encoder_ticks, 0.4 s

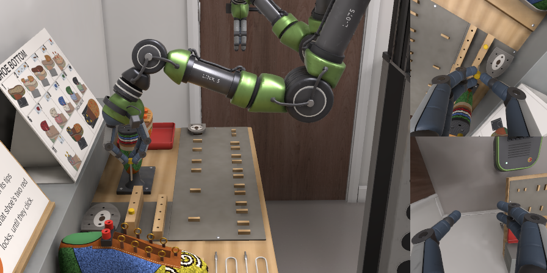R joints 42 -5 132 -30 -98 -142, 306 -491 243, 0 0 -100, 3 100 0, 65, tips 0 -41 145, 12 41 147, -12 40 147. L joints -3 13 97 -15 -75 -156, 598 215 169, -3 -2 -100, 93 36 -4, 4, tips 0 11 145, 12 -11 146, -12 -9 147. Torso joints 780. Base. Camera 424 1307 710, 0 -91 -41, -100 0 -1
2520,1991,3551,1711,937,435,65,0,-41,145,12,41,147,-12,40,147,2009,2201,3151,1874,1190,274,4,0,11,145,12,-11,146,-12,-9,147,780,0,0,2048

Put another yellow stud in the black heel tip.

2521,1991,3550,1711,937,435,65,0,-41,145,12,40,147,-12,41,147,1958,2274,3235,1841,1017,294,0,0,8,143,12,-10,146,-12,-6,145,780,0,0,2048
